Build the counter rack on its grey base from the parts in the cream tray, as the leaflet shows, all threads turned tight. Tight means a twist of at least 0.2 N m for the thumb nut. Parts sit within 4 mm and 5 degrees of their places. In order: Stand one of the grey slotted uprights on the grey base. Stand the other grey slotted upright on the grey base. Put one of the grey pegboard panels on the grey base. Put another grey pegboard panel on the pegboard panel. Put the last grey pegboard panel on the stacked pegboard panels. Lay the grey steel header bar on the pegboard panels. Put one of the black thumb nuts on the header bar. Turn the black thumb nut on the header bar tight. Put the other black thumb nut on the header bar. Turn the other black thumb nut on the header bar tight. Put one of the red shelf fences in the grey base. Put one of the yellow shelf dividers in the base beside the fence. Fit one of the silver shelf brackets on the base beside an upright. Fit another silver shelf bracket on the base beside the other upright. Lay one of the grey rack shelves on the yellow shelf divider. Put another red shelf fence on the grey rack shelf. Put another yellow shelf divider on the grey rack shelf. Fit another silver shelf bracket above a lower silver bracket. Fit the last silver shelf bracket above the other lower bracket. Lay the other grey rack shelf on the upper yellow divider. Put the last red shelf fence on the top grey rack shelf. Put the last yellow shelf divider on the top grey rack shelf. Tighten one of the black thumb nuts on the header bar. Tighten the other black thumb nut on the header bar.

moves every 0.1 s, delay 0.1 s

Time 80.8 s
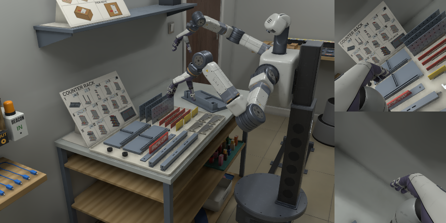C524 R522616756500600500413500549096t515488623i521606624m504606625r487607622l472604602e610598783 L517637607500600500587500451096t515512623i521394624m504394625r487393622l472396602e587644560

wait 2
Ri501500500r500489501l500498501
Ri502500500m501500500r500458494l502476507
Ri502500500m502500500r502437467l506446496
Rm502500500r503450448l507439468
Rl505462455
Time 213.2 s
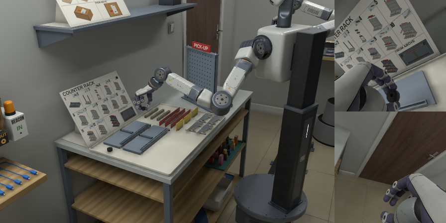C524 R689599816496600499440498580017t515531625i524563625m506563626r490540566l478538559e774579759 L469665647493600494596505472018t515471624i524437625m506439625r490457556l478458551e564644606

B525437481
B525441482
B524446483
B522452485
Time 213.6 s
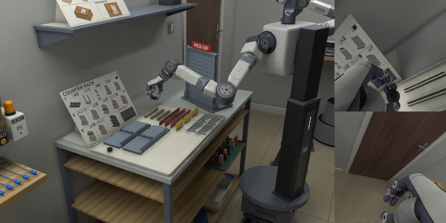C524 R711599840496600499445498583017t515531625i524563625m506563626r490540566l478539559e793579778 L482664683493600494594505466018t515471624i524437625m506439625r490457556l478458551e574644637

B520459487
R498499498 B517466489
B513474492
B509482495
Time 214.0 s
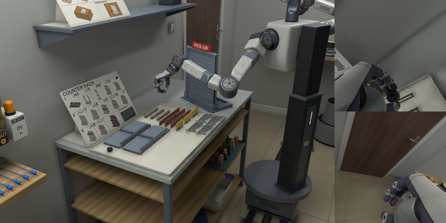C524 R726600856496600499448498586017t515531625i524563625m506563626r490540566l478539559e806579791 L491664709492600494593505463018t515471624i524437625m506439625r490457556l478458551e581644659

B505490497
hold
hold
hold
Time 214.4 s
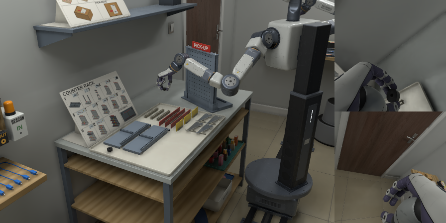C524 R731600861496600499449498586017t515531625i524563625m506563626r490540566l478539559e809579794 L494664716492600494592505462018t515471624i524437625m506439625r490457556l478458551e584644665

hold
hold
L500494503499501500500
L499488504499503501500
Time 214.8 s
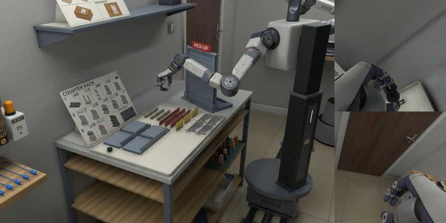C524 R730599860496600500449498586017t515531625i524563625m506563626r490540566l478539559e809579794 L493665716492600494592505462018t515471624i524437625m506439625r490457556l478458551e584644665

L498476507498506502500
L498466511497508503500
L497454516496510503500
L497449519496512503500
